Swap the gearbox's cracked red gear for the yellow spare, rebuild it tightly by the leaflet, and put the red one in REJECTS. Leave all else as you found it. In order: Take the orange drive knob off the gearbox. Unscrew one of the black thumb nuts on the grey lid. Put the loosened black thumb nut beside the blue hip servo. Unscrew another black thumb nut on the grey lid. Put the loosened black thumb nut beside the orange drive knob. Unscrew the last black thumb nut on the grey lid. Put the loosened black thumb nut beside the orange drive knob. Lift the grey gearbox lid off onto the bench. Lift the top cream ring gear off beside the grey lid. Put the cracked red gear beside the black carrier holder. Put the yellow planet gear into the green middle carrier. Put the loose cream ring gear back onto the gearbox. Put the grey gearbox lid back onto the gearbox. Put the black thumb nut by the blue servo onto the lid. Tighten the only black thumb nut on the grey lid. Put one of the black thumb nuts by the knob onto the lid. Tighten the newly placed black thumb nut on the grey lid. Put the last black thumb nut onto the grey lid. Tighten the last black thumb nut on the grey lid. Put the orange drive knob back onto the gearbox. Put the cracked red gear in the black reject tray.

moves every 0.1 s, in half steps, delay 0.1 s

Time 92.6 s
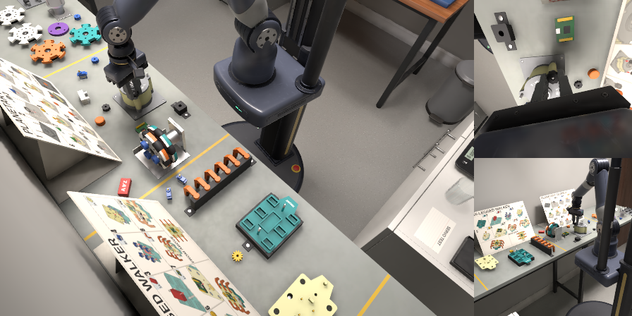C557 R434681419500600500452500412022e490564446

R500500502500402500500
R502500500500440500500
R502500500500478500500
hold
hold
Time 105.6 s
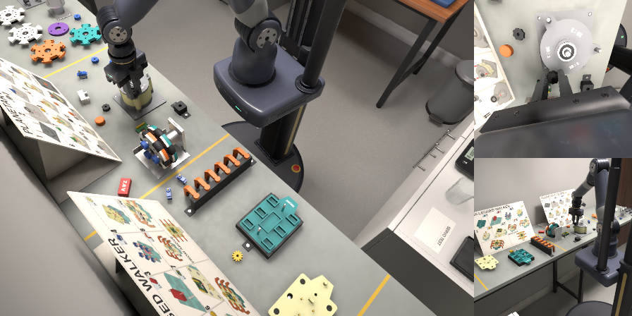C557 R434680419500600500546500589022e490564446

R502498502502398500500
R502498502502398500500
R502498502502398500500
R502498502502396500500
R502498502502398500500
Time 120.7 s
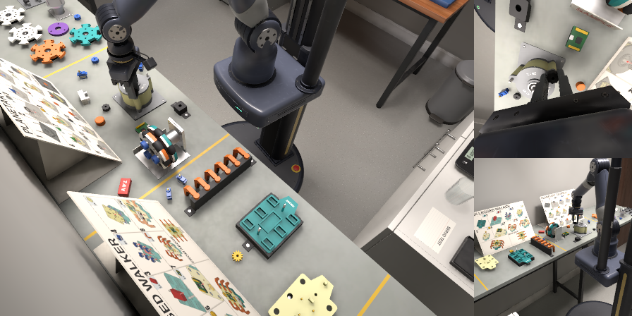C557 R434679419500600500487500401022e491564446

hold
R500490502
R500482500
R498472498500502500500
R493466495500508500500
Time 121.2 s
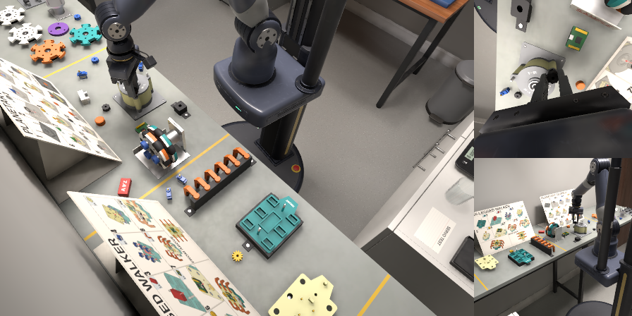C557 R435677419500600500486500401022e492563447

R483480485500530500500
R473502477500554500500
R466520474500578500500
R466528474498598500500
R473534477498604500500
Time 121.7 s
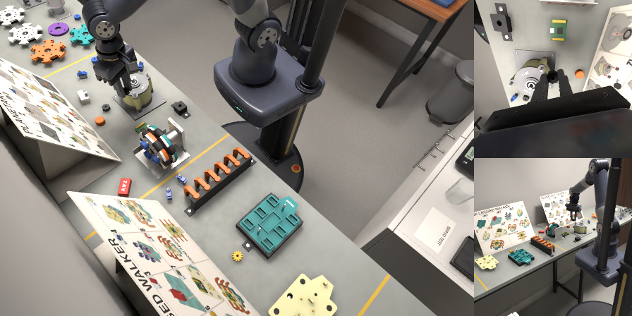C557 R429675415500600500449500414022e488565444

R476540481500608500500
R480546484500608502500
R485546487500608502500
R490546490498602500500
R492544493498592500500
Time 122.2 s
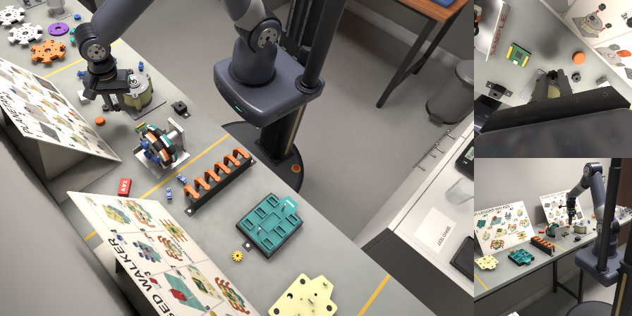C557 R422687409500600501400500498022e478572438

R496540499500572500500
R498536500500548500500
R500530500500526500500
R500522500500510500500
R500512502
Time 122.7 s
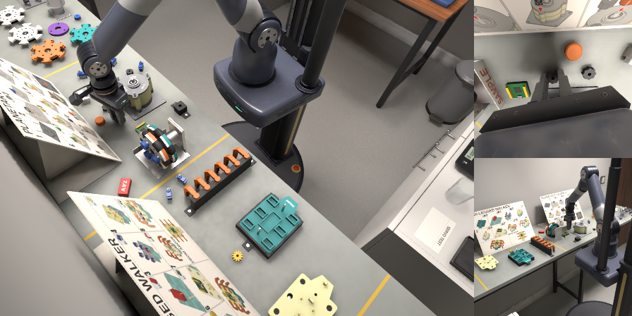C557 R421698408500600500416500554022e472577435

R500506502
hold
hold
R500502502
R500500502500500502514
R500498502
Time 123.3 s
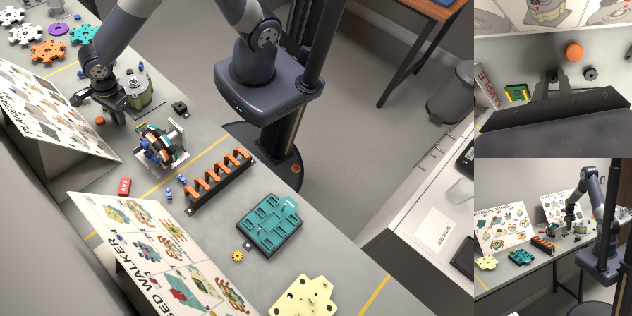C557 R421699408500600500416500555022e471578434

hold
hold
hold
R502492502
R502484502
R500470502
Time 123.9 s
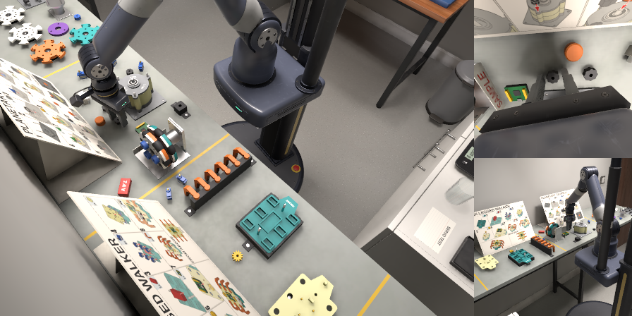C557 R421698408500600500416500555036e472578435

R500460500
R500458502
R500456502500500500518
R503454505
R506454511500502498500
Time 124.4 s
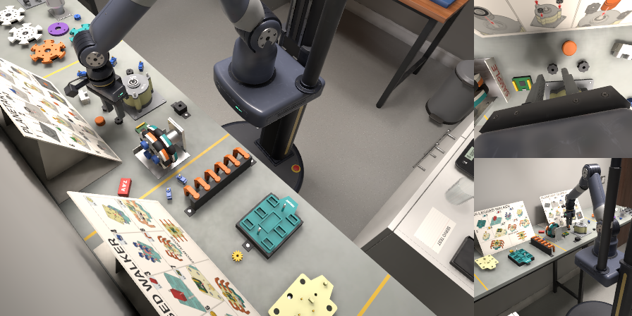C557 R421688408499600500416499555040e477573437

R515452532500508498500
R524450554500516500500
R531450569500520500500
R534456575500522500500
R531466569500520500500
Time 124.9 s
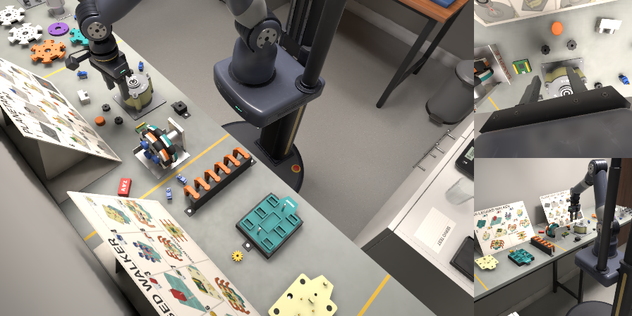C557 R426675419500600500422500563054e487565446

R524480556500514500500
R516498538502508500500
R510512520
R504514507
R500508502
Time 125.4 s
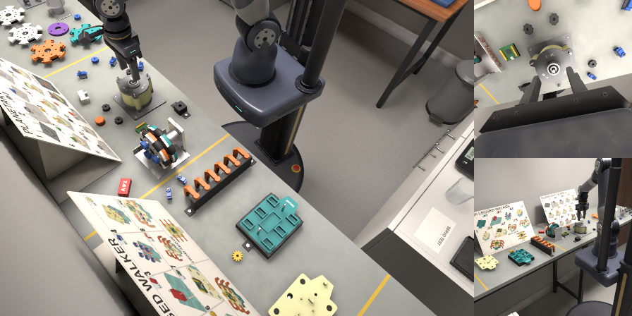C557 R431672432500600500430500572054e495561452

hold
hold
hold
R500504500
R500512502
R500524502
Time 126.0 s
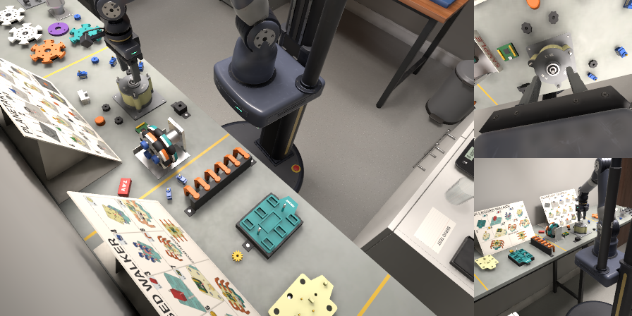C557 R431673432500600500430500572054e494562452

R500532502
R502532500
R502524500
R500514502
hold
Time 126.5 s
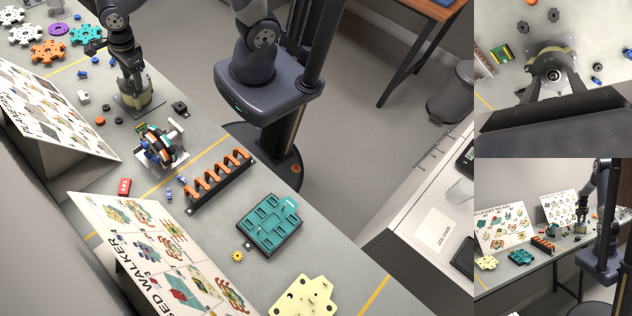C557 R431680432500600500430500572054e489563450

R500500502
R502500500498500500460
R500500500498500500460
R500498502500500500460
R500498502500500500460
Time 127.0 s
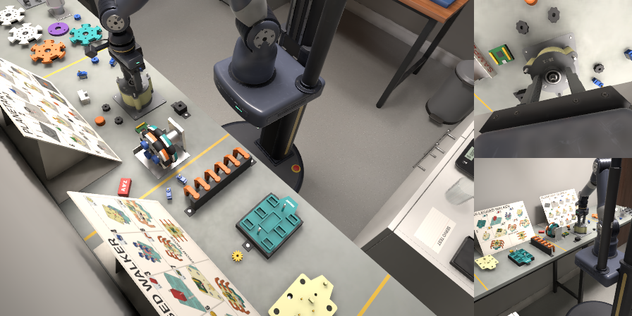C557 R431681432500600500430500572045e489564451

R502500500500500500490
R502500500500500500490
R500498500500500500490
R500492502
R500484502
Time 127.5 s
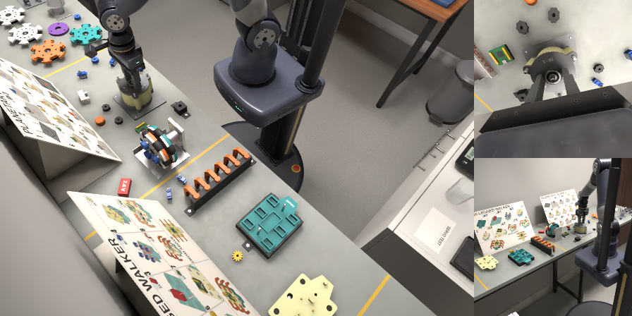C557 R431681432500600500430500572038e489564451

R500476500
R500468500
R500464500
R500464502
R493462508500502500500
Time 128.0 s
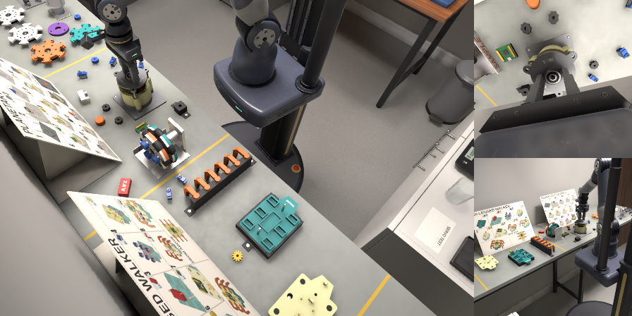C557 R431673432500600500430500572038e493562452

R483458516500504500500
R465462536500512500500
R448474554500520500500
R435494561500524498500
R429514554502526500500
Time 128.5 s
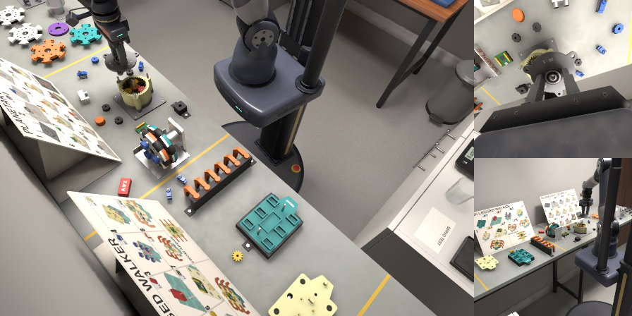C557 R422665441500600499439500579038e493561455

R428536538502526502500
R430556519500526502500
R441574502500526502500
R455582489500522500500
R475582489500512502500
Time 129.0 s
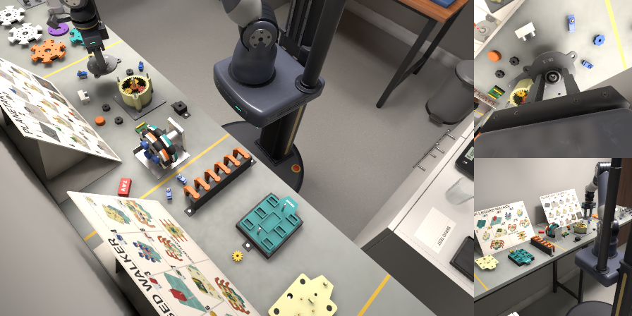C557 R404679447501600500460500592038e474571456

R492576493500504502500
R502560498
R502546500
R502530502
R502518500
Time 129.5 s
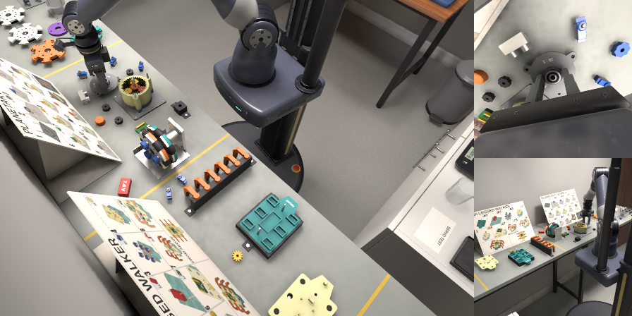C557 R401696446500600500463500593038e463580454

R502510500
R502504500
hold
hold
R502502500
R502498500500500500516
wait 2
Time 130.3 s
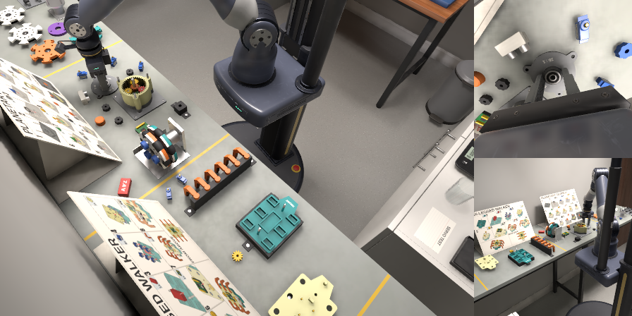C557 R401698446500600500463500593038e462581454

hold
R500498502
R500492502
R502484500500500500540
R504468491500498500540
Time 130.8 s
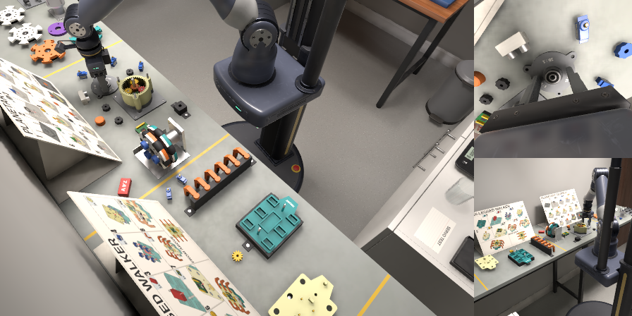C557 R401697446500600500463500593054e462581454

R508454478500494500540
R521442463500484500540
R537436453500476500535
R557438458500472500500
R571444467500470500500
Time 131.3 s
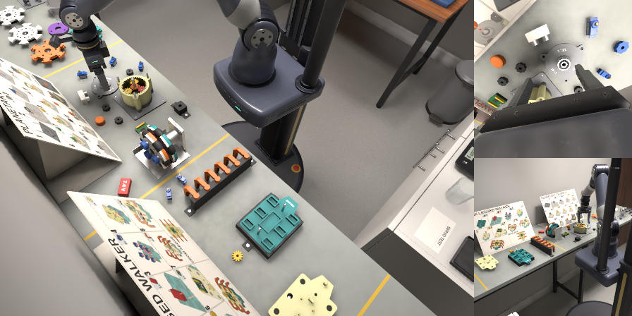C557 R406684438500600500453500588091e471573451

R579448479500470500500
R581456489500474498500
R572470493500480498500
R556484494500488498500
R535502499500494498500
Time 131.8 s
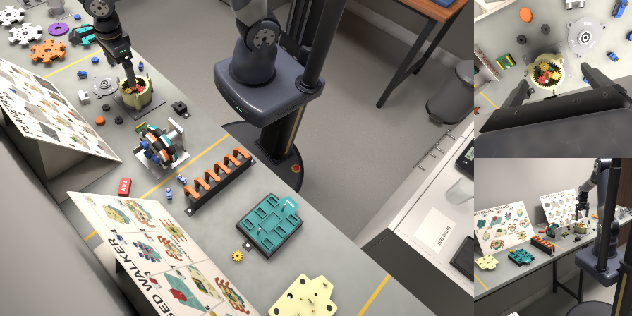C557 R426672432499600500432499574108e491563452

R518512498
R508512498
R502508500
hold
hold
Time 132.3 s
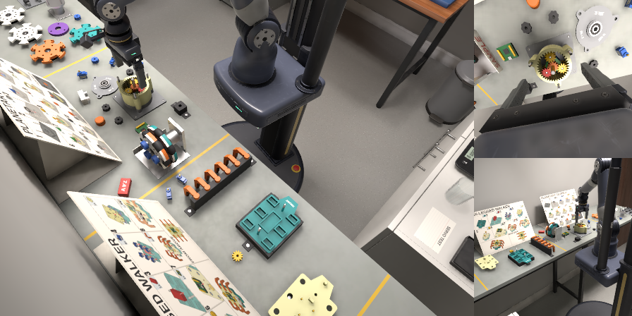C557 R431674432500600500430500572108e493562452

hold
R500508502
R500518502
R500536502
R500550500
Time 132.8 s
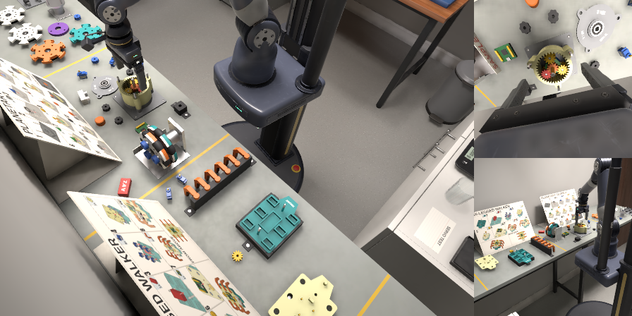C557 R431677432500600500430500572108e492562452

R500550500
R500538502
R502522502
R502510502
hold
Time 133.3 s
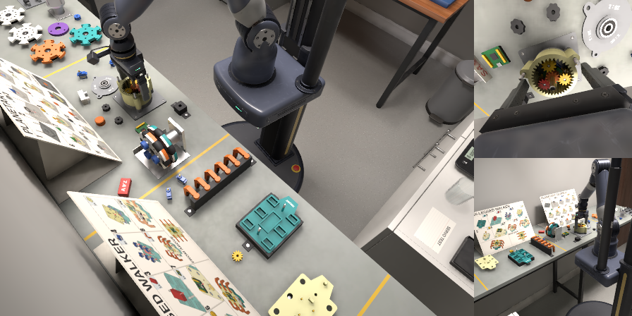C557 R431687432500600500430500572108e485566449

R500500500
R500500500498500500460
R500500500498500500460
R502498502500500500460
R502498502500500502460
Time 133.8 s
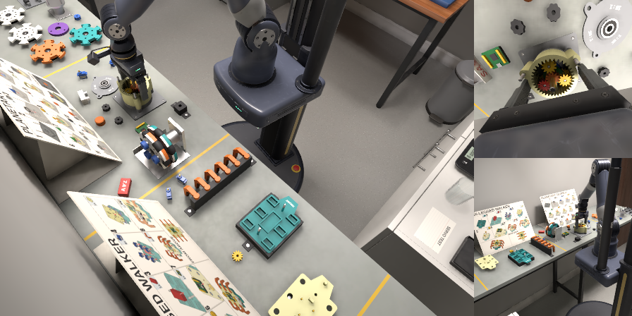C557 R431687432500600500430500572091e484566449

R500500502500500500490
R500500500500500500490
R500498500500500500490
R500492502
R500484502
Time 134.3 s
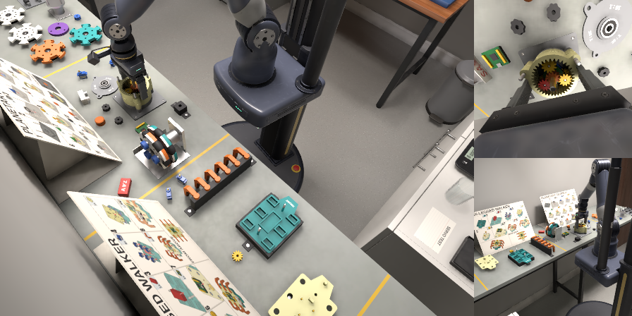C557 R431687432500600500430500572089e485566449

R502474500
R500466500
R500464502
R500464502
R500464500
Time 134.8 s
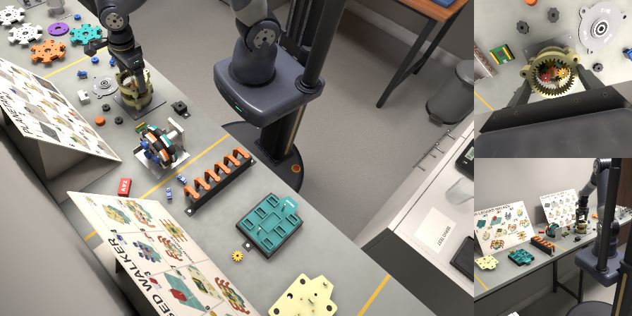C557 R431679432500600500430500572089e489563451

R500464502
R498460502
R491456508500502500500
R475458526500508500500
R458464544500514500500
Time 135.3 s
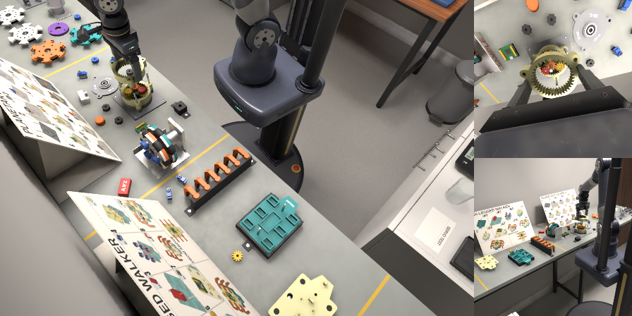C557 R430668433500600500431500573089e495561453

R440482555500522500500
R429502560502526500500
R426526548502526500500
R427544532500528502500
R435564510500528502500
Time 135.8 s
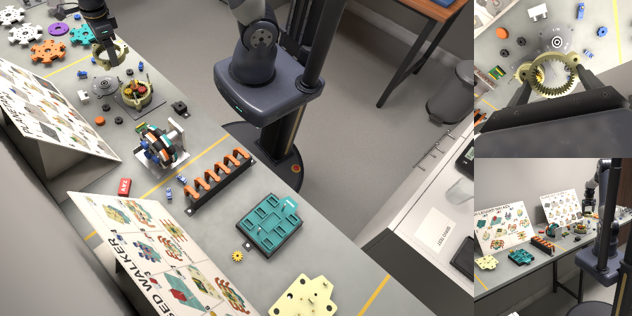C557 R412669447501600500449500586089e485565456

R446578495500524502500
R465584489500516502500
R486578491
R499564494
R502550498
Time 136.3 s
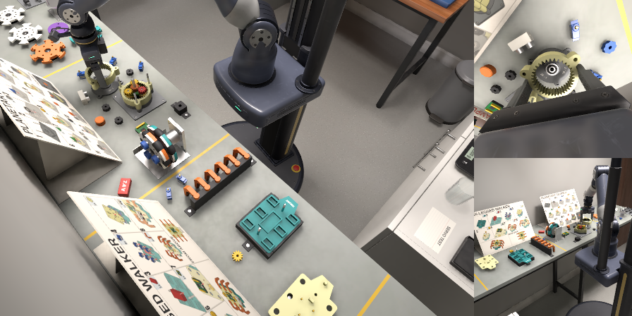C557 R401690446500600500463500593089e467577455

R502532500500502500500
R502520502
R500510502
R502506502
R502504500
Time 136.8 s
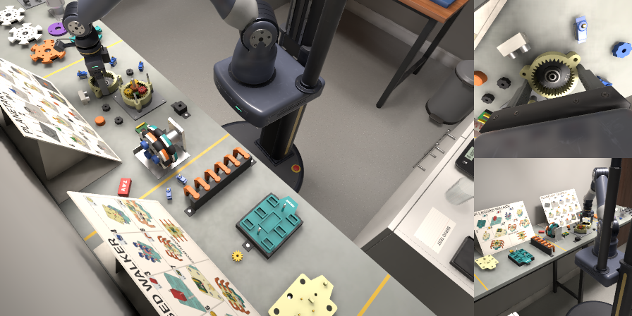C557 R401696446500600500464500593089e462580454

hold
hold
R502500500
R502498500500500502519
hold
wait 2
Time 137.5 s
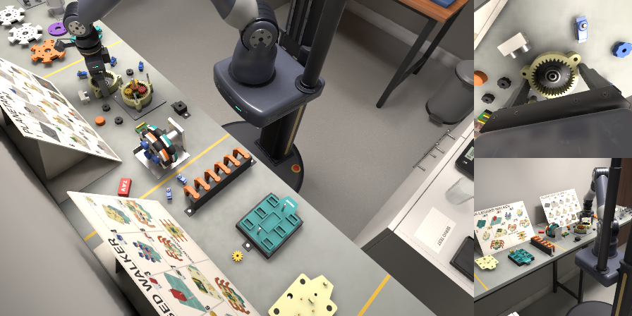C557 R401696446500600500464500593104e462580454

hold
R500492502
R500484502
R502470502
R502458500500500500460
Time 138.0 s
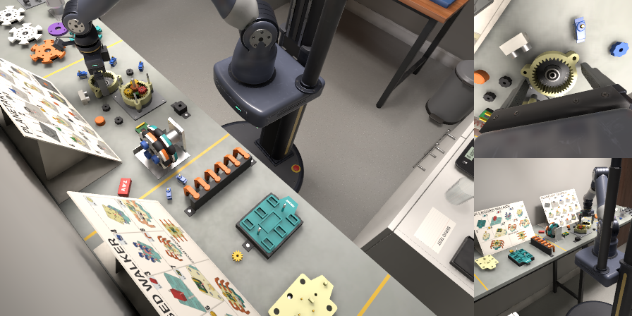C557 R401694446500600500464500593108e463580454

R505448497500502500460
R517442494500506500460
R538434486500514500460
R558434476500522500460
R575444468500528500462
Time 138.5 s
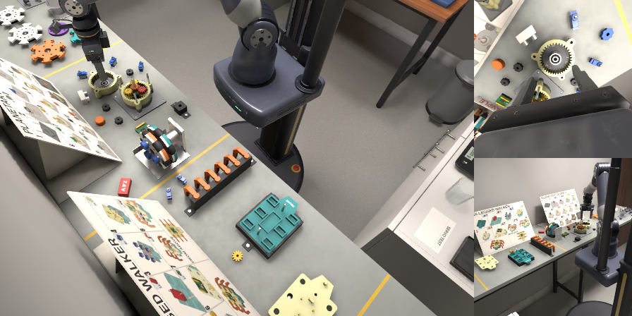C557 R407678443499600500471500596070e473572454

R585458466500528498500
R590470463500528498500
R588480463500526500500
R579492467500520500500
R562502475500514498500
